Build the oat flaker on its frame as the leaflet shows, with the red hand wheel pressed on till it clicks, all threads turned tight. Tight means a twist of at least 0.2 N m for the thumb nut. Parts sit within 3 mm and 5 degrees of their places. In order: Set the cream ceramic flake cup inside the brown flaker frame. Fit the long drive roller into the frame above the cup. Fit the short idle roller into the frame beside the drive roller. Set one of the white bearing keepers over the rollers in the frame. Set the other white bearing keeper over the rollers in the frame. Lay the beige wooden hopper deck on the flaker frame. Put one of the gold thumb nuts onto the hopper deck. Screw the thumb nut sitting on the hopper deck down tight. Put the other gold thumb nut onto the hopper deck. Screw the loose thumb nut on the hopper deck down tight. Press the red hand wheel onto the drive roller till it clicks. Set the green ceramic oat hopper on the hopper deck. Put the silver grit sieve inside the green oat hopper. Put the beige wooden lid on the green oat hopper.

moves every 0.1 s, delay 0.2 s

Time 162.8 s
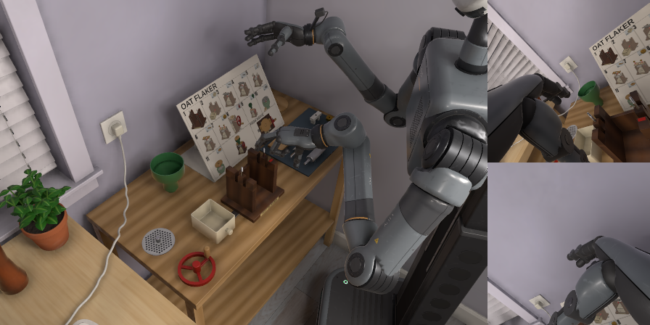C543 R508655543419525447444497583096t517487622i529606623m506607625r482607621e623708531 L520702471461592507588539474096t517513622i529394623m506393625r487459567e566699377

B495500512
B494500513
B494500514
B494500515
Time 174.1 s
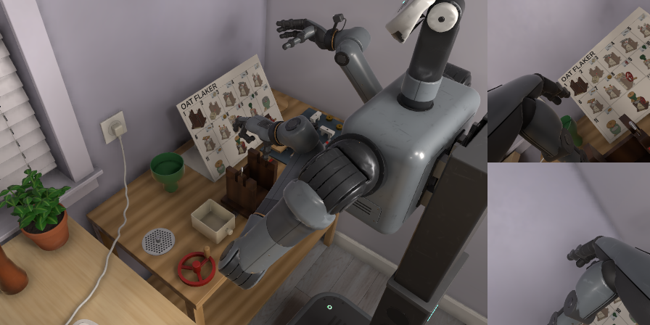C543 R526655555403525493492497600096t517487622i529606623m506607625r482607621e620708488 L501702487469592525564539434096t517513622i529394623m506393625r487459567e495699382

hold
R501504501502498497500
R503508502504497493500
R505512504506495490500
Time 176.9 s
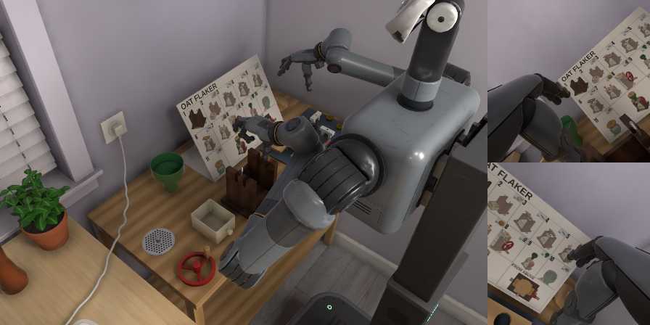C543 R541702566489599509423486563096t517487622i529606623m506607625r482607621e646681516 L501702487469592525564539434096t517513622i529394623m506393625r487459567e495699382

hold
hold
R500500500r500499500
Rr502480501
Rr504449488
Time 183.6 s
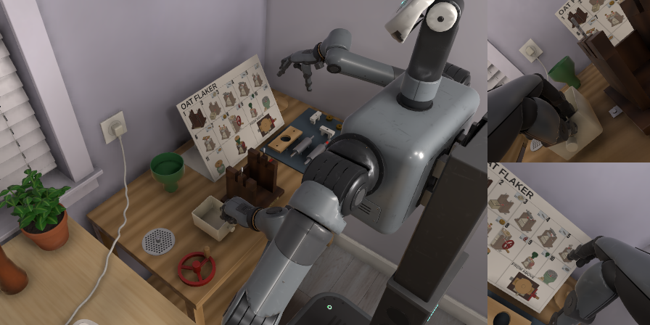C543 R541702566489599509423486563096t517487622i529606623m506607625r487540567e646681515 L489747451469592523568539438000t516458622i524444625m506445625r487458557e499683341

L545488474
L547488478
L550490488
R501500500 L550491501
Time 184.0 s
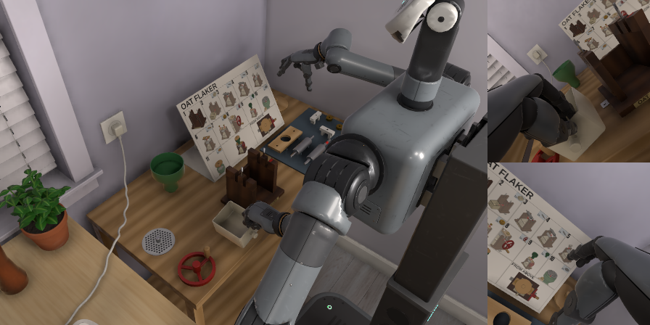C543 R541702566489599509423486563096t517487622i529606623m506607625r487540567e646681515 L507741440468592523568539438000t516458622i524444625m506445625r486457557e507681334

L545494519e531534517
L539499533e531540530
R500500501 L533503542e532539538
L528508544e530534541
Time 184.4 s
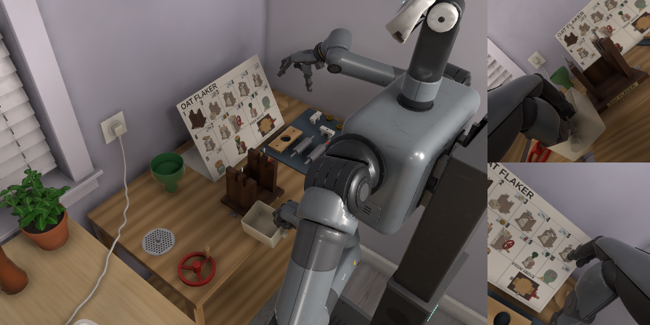C543 R541702566489599509423486563096t517487622i529606623m506607625r487540567e646681515 L528738443468592523568539438000t516458622i524444624m506445625r486457557e520694340

L519514543e522527540
L510519538e514519535
L501519526e506510524
R499500499 L497515514e500505513
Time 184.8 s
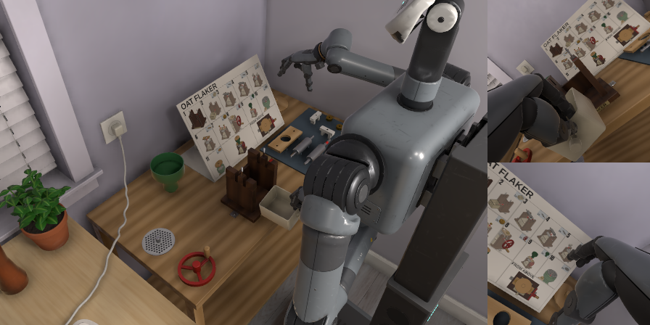C543 R541702566489599509423486563096t517487622i529606623m506607625r487540567e646681515 L539743461468592522568539438000t516458622i524444624m506445625r486457557e531706357

R499500499 L497508505t506477489i499516493m500517490e498502505
hold
hold
hold
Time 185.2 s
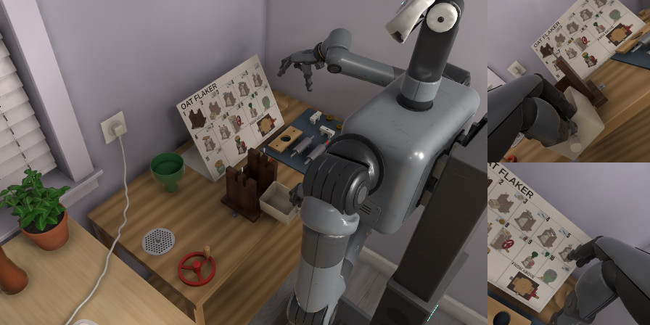C543 R541702566489599509423486563096t517487622i529606623m506607625r487540567e646681515 L538749467468592522568539438000t517458622i524444624m506446625r486457557e531707360

L500500500497500501500
L500499501494501503500
L501498501491502504500
L501498501490503505500
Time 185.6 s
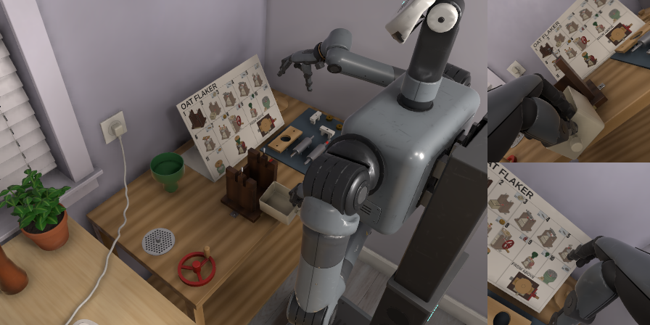C543 R541702566489599509423486563096t517487622i529606623m506607625r487540567e646681515 L538749467467592520568537437000t517458622i524444624m506446625r486457557e532708361

L501499501492502504500
L501499500494501503500
L501498500497501502500
hold
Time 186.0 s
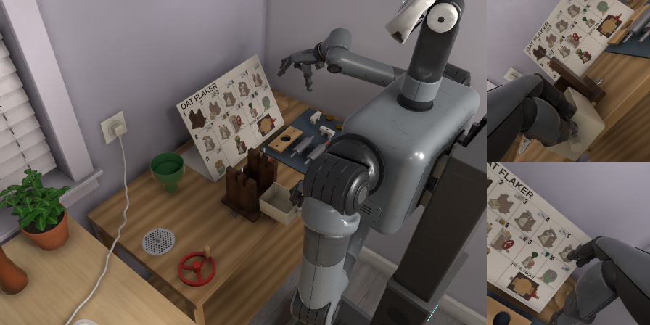C543 R541702566489599509423486563096t517487622i529606623m506607625r487540567e646681516 L538748467462592509563533430000t517458622i524444624m506446625r486457557e534709364

hold
hold
L499501501500501502500
L497503503499501504500
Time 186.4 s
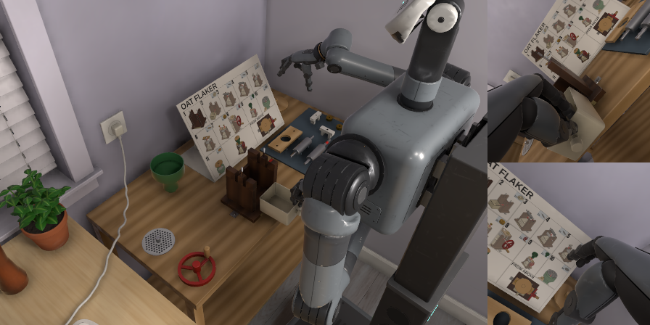C543 R541702566489599509423486563096t517487622i529606623m506607625r487540567e646681515 L538748467461592508562532429000t517458622i524444624m506446625r486457557e534709364

L495503504499501504500
L493502506
L492501507
L491500507
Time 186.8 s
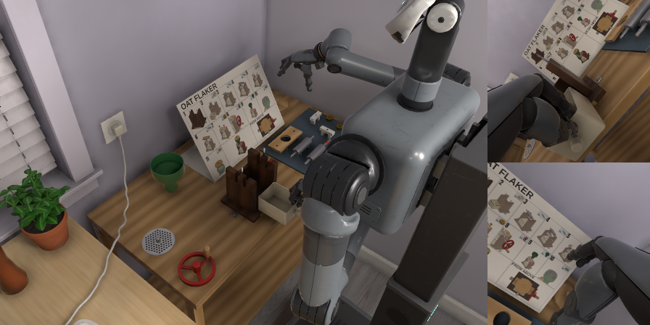C543 R541702566489599509423486563096t517487622i529606623m506607625r487540567e646681515 L537749469458590507560534428000t517458622i524444624m506446625r486457557e533709366

L487500510t505477490m500517489
L482500514
L480499517e490501513
L479499518
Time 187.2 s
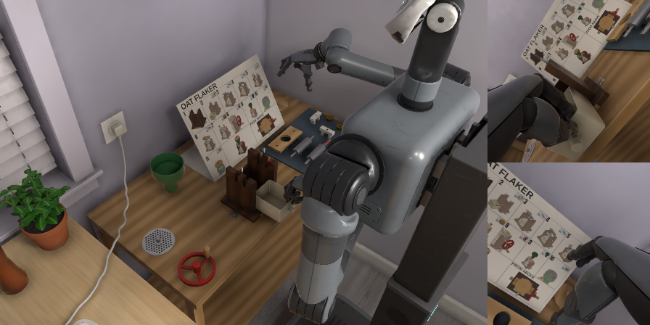C543 R541702566489599509423486563096t517487622i529606623m506607625r487540567e646681515 L531750473458590507560534428000t517458623i524444624m506446625r486457557e531710369

L479500517
L480500516
L484499513
L489500509501500501500
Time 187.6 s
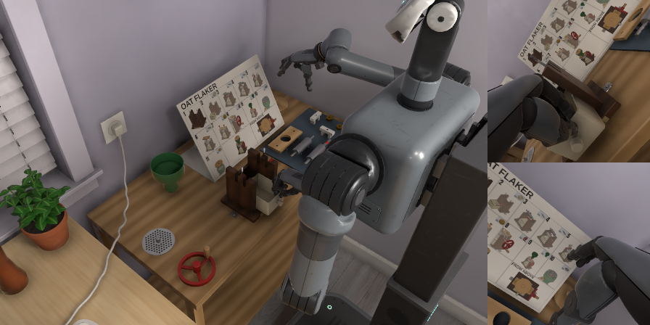C543 R541702566489599509423486563096t517487622i529606623m506607625r487540567e646681515 L522750480458590507560534428000t517459623i524444624m506446625r486457557e527710375

L492502506
L494502504
L497501503
L499501503
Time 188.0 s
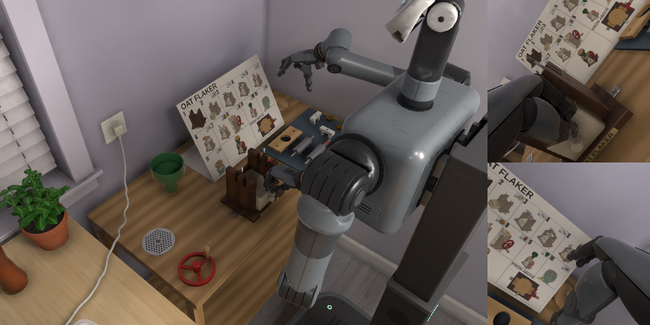C543 R541702566489599509423486563096t517487622i529606623m506607625r487540567e646681515 L518750484457590508560535428000t517459623i524445624m506446625r486457557e526710377

R500501502
hold
L499501503t503482493i499512495m500513492
Lt501494498i500504499m500505498
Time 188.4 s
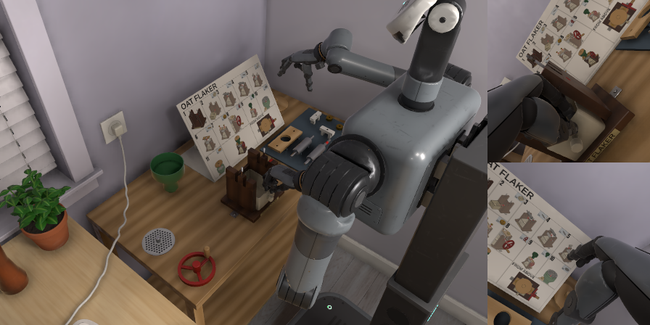C543 R541702566489599509423486563096t517487622i529606623m506607625r487540567e646681515 L517750484457590509560536428000t517459623i524445625m506446625r486457557e526710376

Lt500501500i500499500m500499500
Lt500501500i500499500m500499500
Lt500501500i500498500m500498500
Lt500501500i500497500m500498500
Lt500505500i501493500m500493500r500501501
L499501503498500499500t500510500i501488500m500491500r500501505
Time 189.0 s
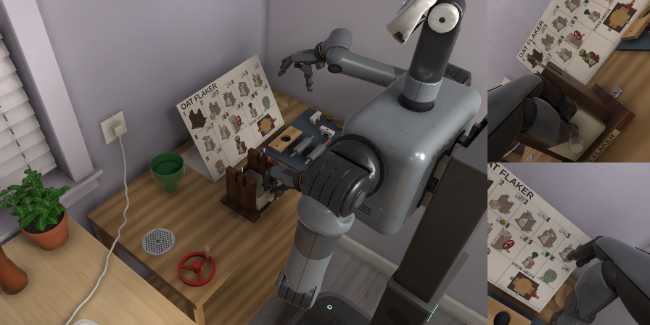C543 R541702566489599509423486563096t517487622i529606623m506607625r487540567e647681515 L517750484457590509560536428002t516462623i524444625m506443625r486457557e526710376

Lt501511500i501486500m500493499r500501505
Lt500507500i501485500r500501505
Lt499507501i501487500r500501505
L502500506i501489501r500501504
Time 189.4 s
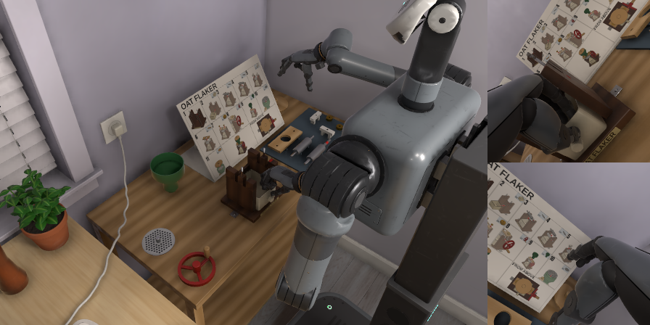C543 R541701566489599509423486563096t517487622i529606623m506607625r487540567e646681515 L516751483457590509560536428015t518467622i525437623m506435625r487458562e525710376

Lt498508502r500501503
Lt498509502
Lt498510502
Li500495501
L503500506t497511502i500496501
R502503502t500503501i500498501m500497500 L504498506t497512502i500497501
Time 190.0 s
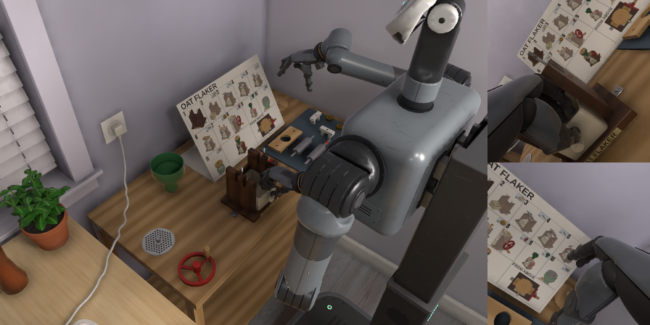C543 R541702566489599509423486563096t517487622i529606623m506607625r487540567e646681515 L516751483458590510560536429019t518468622i526430625m506435624r487460566e525710376

R506510497t500508502i499492501m500492500 L509491504i500498500
R510519490t500512502i499489501m500488500 L515482501t497512502i500498500
R517529482t500510501i499489500m500488500 L523476495e508501500
R522536476t500511500i499489500m500488500 L527474490t501496500i500498500
R524539474t500509500i499488500m500488500 L525475484498502501500t501492499i500499500
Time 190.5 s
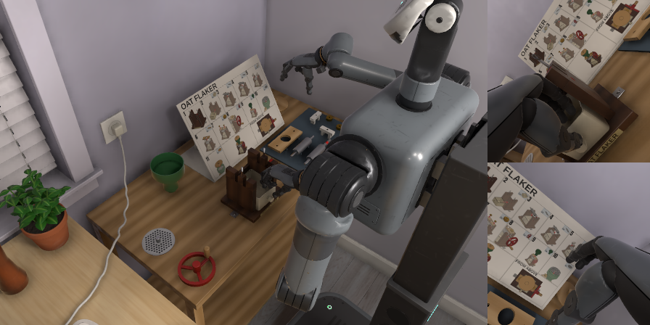C543 R543707562489599509423486563083t517497624i528596625m506597625r487540567e651683510 L519746482458591509561535429029t515479624i525432625m506435624r487460566e527710375

R522539473t500510500i499488500m500488500 L518478480500505500500i500504500
R520538471t500511500i499489500m500488500 L505481482502510499500t501496499i500505500
R519538471t500509500i500495500m500495500 L494484485504514498500
R519538473t500498500i500499500m500499500 L486485489505516497500
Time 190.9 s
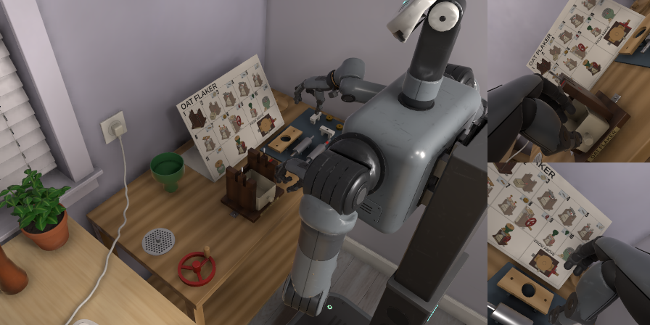C543 R554724551489599509424486563057t517509624i527581625m506582625r487540567e661687494 L529736476459590512556535425023t516473624i525432625m506435624r487460566e527709367

R519536476t500511498i499492499m500493498r500500498e513501469 L482485492505516497500
R516527482t500500499i500498500m500498500r500501500 L477485493506516497500e455471471
R511518488t500504500 L471485493506517497500
R505509494m500502501r500500501 L466485493506517497500
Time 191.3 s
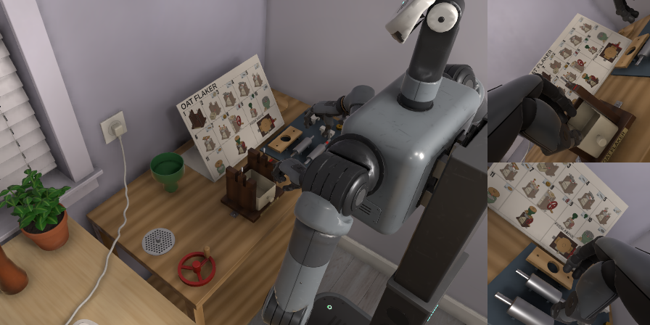C543 R562739540489599509424486563041t517517623i526574624m506575624r487540566e667687480 L522729472467591527539539416020t517472623i525435625m506435624r487460566e510699354

R501503498 L463485493506516497500
L462485494505516498500
L461485494505517498500
R501500501 L460485494506517497500
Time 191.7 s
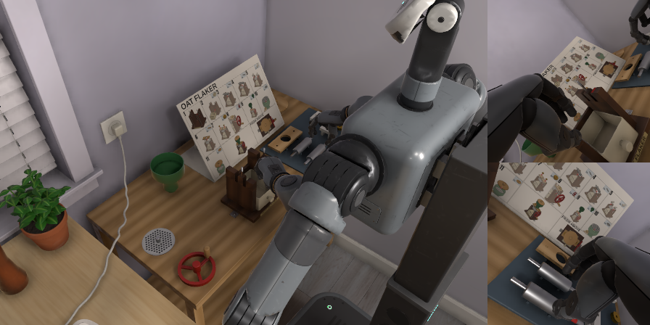C543 R564743537489599509423486563042t517518624i526576625m506576625r487540567e667687478 L507723469480589541519545413020t517472623i525435625m506435624r487460566e493679342

L460486492506517497500
L461487490506517497500
L462488488505517497500
L464489486506517497500
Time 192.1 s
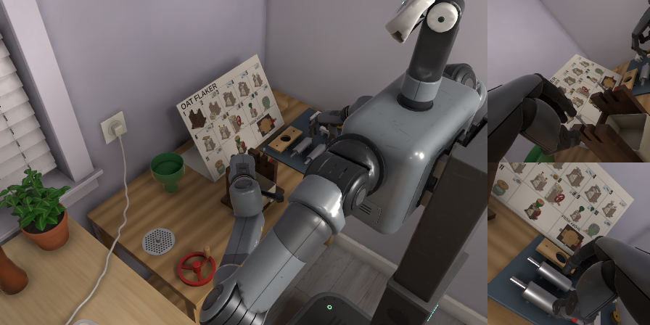C543 R564743538489599509423486563042t517518624i526576625m506576625r487540567e667687478 L490716467495586552499552414020t517472623i525435625m506435624r487460566e491666335

L465490485506517497500
L467491483506517497500
L469492481505516497500
L472494479505515498500
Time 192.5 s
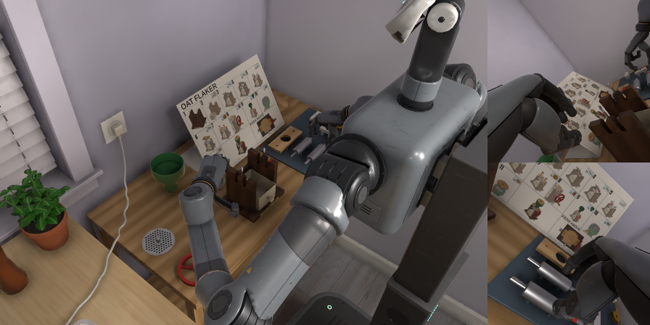C543 R564743537489599509423486563042t517518624i526576625m506576625r487540567e667687478 L475711460513581558481559422020t517472623i525435625m506435624r487460566e491666336

L476496479505515498500
L482497482503512498500
L489498488502508498500
L495500494
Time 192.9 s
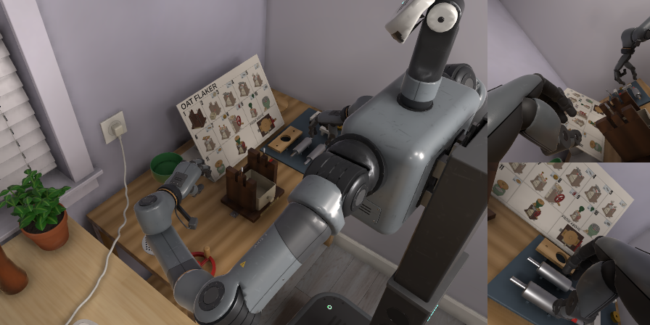C543 R564743537489599509423486563042t517518624i526576625m506576625r487540567e667687478 L464708451529575559466566433020t517472623i525435625m506435624r487460566e486666340

R500500500
L501500500
hold
hold
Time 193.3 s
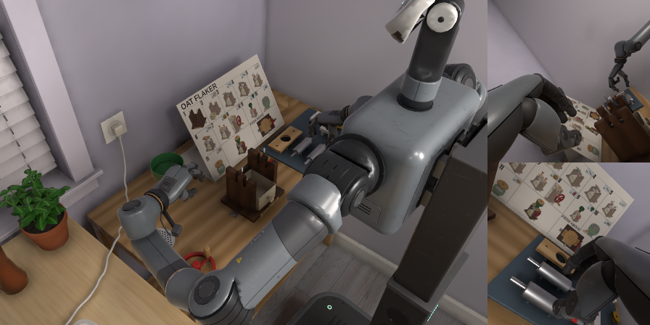C543 R564743537489599509424486563042t517518624i526576625m506576625r487540567e667687478 L462707449533574558464567435020t517472623i525435625m506435624r487460566e485666341

hold
R499511500500501499500
R499522500
R498528501
R498529501
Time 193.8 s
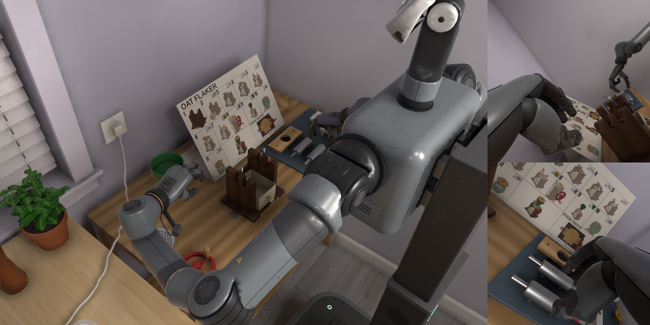C543 R564748537490599509424487564042t517518624i526576625m506576625r487540567e666690477 L462707449533574558464567435020t517472623i525435625m506435624r487460566e485666341

R498527501
R498523501
R498516502
R499511501
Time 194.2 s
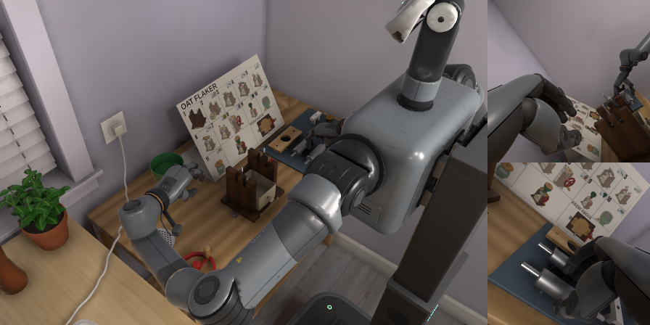C543 R563759538490599509424487563042t517518624i526576625m506576625r487540567e661694475 L462707449533574558464567435020t517472623i525435625m506435624r487460566e485666341

R500506500
hold
hold
Rt500507500i499494500m500494500
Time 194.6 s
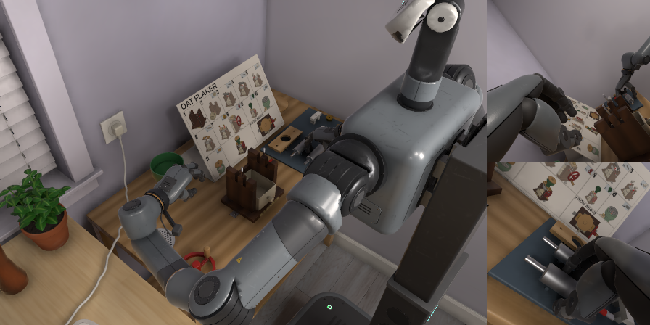C543 R563762538490599509424487563042t517518624i526576625m506576625r487540567e660695475 L462707449533574558464567435020t517472623i525435625m506435624r487460566e485666341

Rt500512500i499489500m500489500
Rt500512500i499488500m500488500
Rt500508498i500496499m500496499r500500499
Rt502519494i499492497m500493496r500500497
R501500500t504531487i499486494m500487493
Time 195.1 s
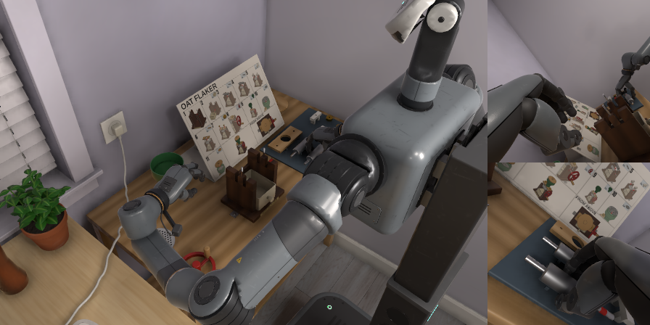C543 R563762538490599509424487563026t517526624i525568625m506568626r487540567e660695475 L462707449533574558464567435020t517472623i525435625m506435624r487460566e485666341

Rt504532486i499484494m500485493r500500497
Rt504533486i498481494m500483493r500500497
R500498500500500500500t504532487r500500497 L500500500
Rr500500497
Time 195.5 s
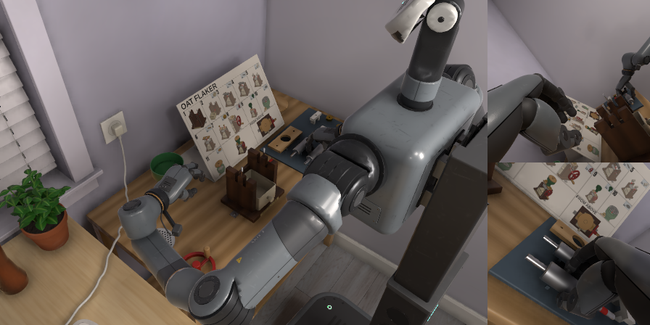C543 R563763538490599509424487563023t517529623i525568624m506568624r487540563e660695474 L462707449533574558464567435020t517472623i525435625m506435624r487460566e485666341

Rr500500497
hold
Rr500501497
R500497500
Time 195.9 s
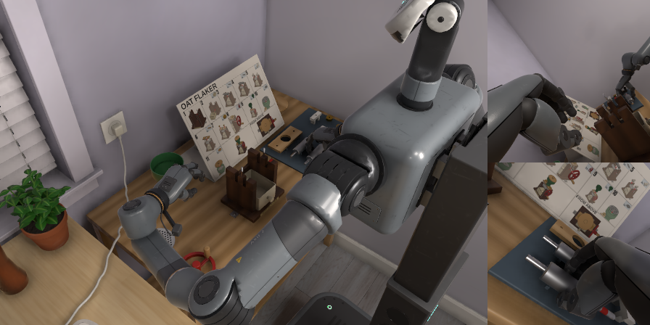C543 R563763538490599509424487564023t517528623i525568624m506568624r487540559e660695475 L462707449533574558464567435020t517472623i525435625m506435624r487460566e485666341

R500496500
Rr500501499
hold
hold
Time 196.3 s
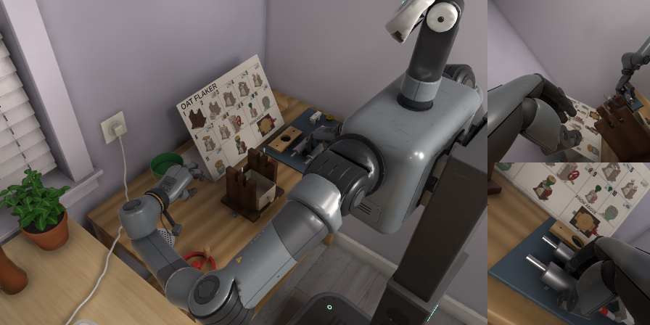C543 R563762538490599509424487564023t517528623i525567624m506568624r487542557e660695475 L462707449533574558464567435020t517472623i525435625m506435624r487460566e485666341

R499488499
R499476498
R498469497
R496466494501500501500
R491461488503500503500
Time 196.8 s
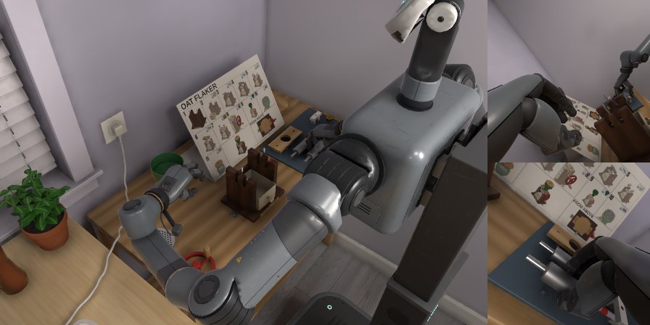C543 R562756538490599509424487564023t517528623i525567624m506568624r487542557e662693476 L462707449533574558464567435020t517472623i525435625m506435624r487460566e485666341

R486457482504500505500
R483456477505500506500
R481457475505500506500e498504486
R479462471505500506500
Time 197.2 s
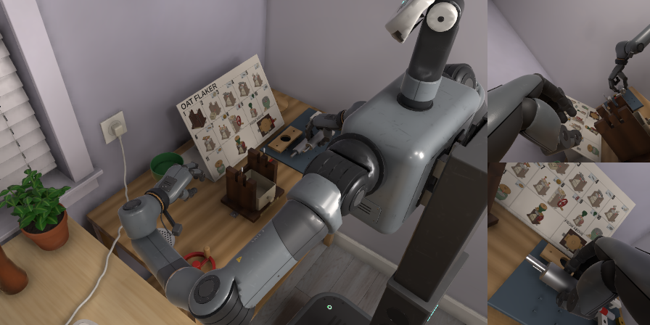C543 R558739533485598513425480563023t517528623i525567624m506568624r487542557e663693471 L462707449533574558464567435020t517472623i525435625m506435624r487460566e485666341

R475469467506499507500
R471477463506499508500
R469484460506500508500
R469491459506500507500
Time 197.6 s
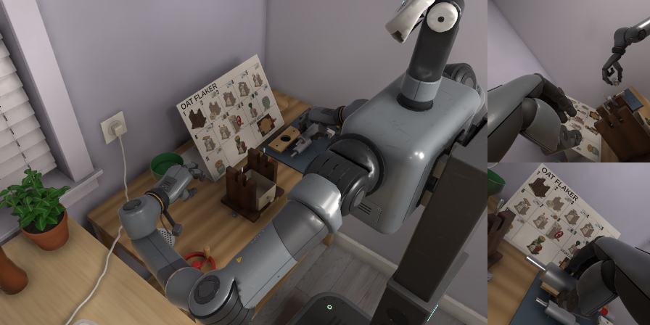C543 R547724520475594522427467560023t517528623i525567624m506568624r487542557e658697461 L462707449533574558464567435020t517472623i525435625m506435624r487460566e485666341

R468495459506500507500e479506464
R467498460506500508500e479504468 Le502503500
R466500461506499508500e483505484
R463500463506499508500e484510509
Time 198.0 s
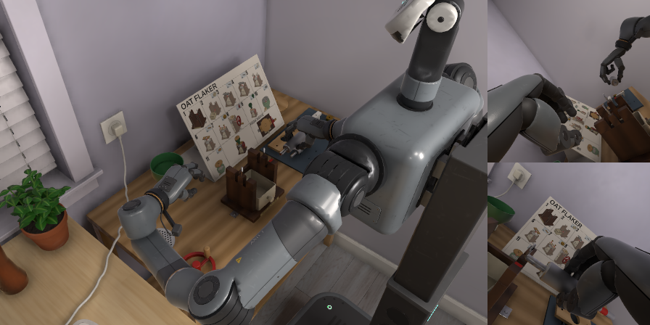C543 R532721503465589530432454557023t517528623i525567624m506568624r487542557e648700445 L462707449533574558464567435020t517472623i525435625m506435624r487460566e486666341

R461499468507499509500e481515526
R461502480507499509500e476517531
R463504492506499508500e473516534
R476508500504500506500e481509527
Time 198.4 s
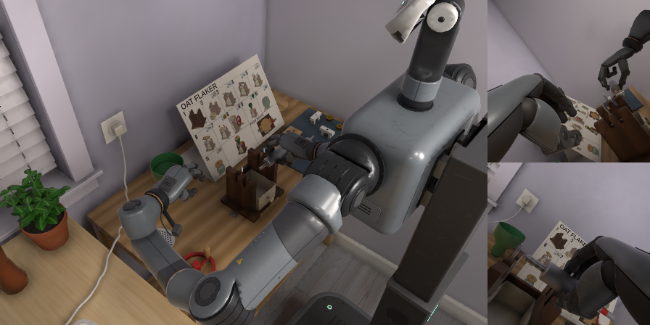C543 R516721488455580538438441551023t517528623i525567624m506567624r487542557e640706452 L462707449533574558464567435020t517472623i525435625m506435624r487460566e486667341

R490512502502500503500e492503514
R499508501
hold
hold
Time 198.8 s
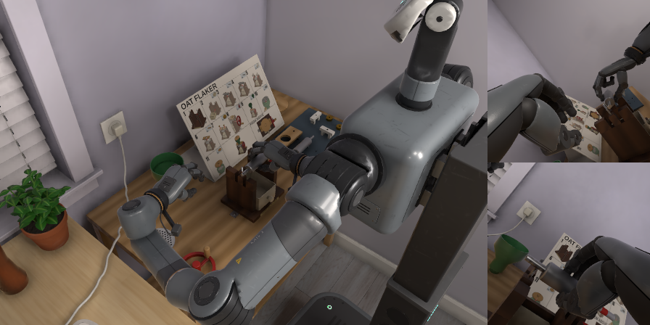C543 R506725488449575543442434548023t517528623i525567624m506567624r487542557e634709460 L462708449533574558464567435020t517472623i525435625m506435624r487460566e486667341

hold
R500499500
R500499499
R501503499
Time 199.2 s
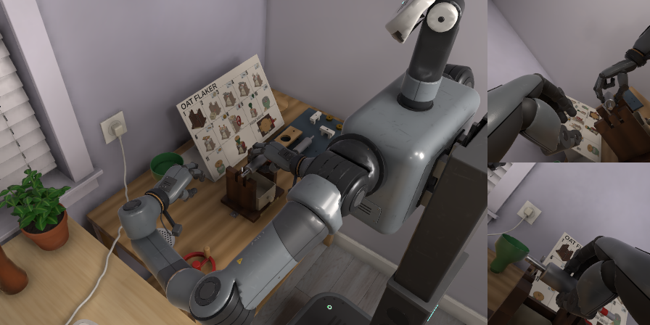C543 R506725488449575542442434548023t517528623i525567624m506567624r487542557e634709460 L462707449533574558464567435020t517472623i525435625m506435624r487460566e486667341

R501509499501500500500
R501513500
R501511500
R501509500
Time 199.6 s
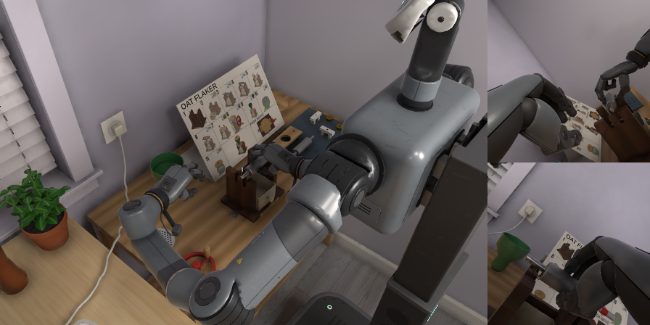C543 R506728488449575543442434548023t517528623i525567624m506567624r487542557e634709461 L462707449533574558464567435020t517472623i525435625m506435624r487460566e486667341

R501507499
R501507499
R500509500
R500511500
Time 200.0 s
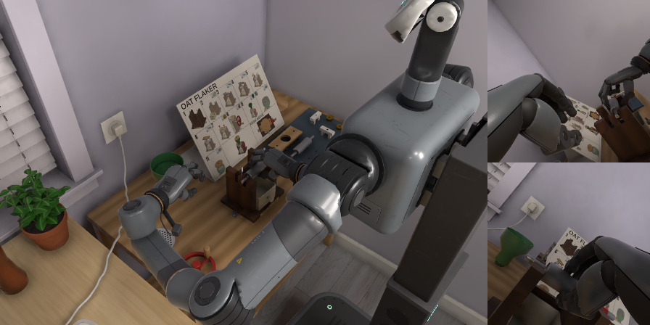C543 R506733488449575543442433547023t517528623i525567624m506567624r487542557e634709462 L462707449533574558464567435020t517472623i525435625m506435624r487460566e486667341

R501510500
R501506499
hold
hold
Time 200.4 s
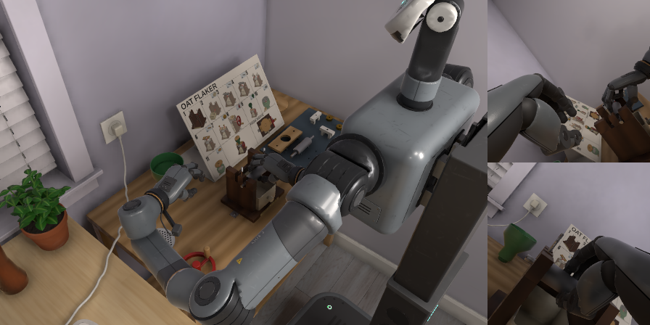C543 R506738488449575543442433548023t517528623i525567624m506567624r487542557e633709464 L462708449533574558464567435020t517472623i525435625m506435624r487460566e486667341

hold
hold
R501500500
R501501500
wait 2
